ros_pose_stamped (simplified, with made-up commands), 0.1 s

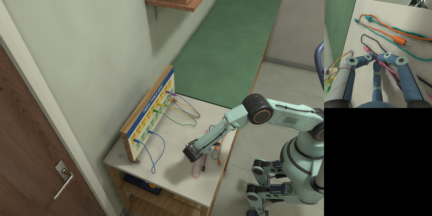R 446 162 32, -5 -77 -64, 4 64 -77, 9, tips 0 -15 147, 10 1 142, -11 3 143. Base. Camera 259 963 1198, 33 -59 -73, -90 -43 -6
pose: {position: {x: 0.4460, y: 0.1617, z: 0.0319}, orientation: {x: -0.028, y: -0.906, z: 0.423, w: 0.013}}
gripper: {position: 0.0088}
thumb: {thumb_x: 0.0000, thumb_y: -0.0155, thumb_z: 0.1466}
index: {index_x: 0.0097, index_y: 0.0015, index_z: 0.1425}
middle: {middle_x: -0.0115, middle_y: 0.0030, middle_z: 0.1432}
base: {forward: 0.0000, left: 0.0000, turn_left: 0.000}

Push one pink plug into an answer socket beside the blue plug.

pose: {position: {x: 0.4649, y: 0.1626, z: 0.0429}, orientation: {x: 0.016, y: -0.906, z: 0.423, w: -0.007}}
gripper: {position: 0.0000}
thumb: {thumb_x: 0.0000, thumb_y: -0.0149, thumb_z: 0.1465}
index: {index_x: -0.0078, index_y: -0.0012, index_z: 0.1315}
middle: {middle_x: 0.0056, middle_y: 0.0028, middle_z: 0.1343}
base: {forward: 0.0002, left: 0.0000, turn_left: 0.000}
